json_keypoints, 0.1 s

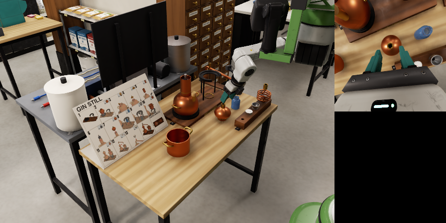R 666 -145 143, 38 -16 -91, -39 -92 -1, 49. Base. Camera 278 1081 921, 43 -71 -56, -87 -50 -4
{"arm": {"points": [620.7, -125.9, 252.2, 679.6, -113.0, 142.9, 652.4, -176.4, 142.5]}, "base": [0.0, 0.0, 0.000]}

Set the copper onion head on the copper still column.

{"arm": {"points": [624.4, -126.3, 247.1, 682.1, -115.5, 137.3, 656.1, -176.1, 137.5]}}
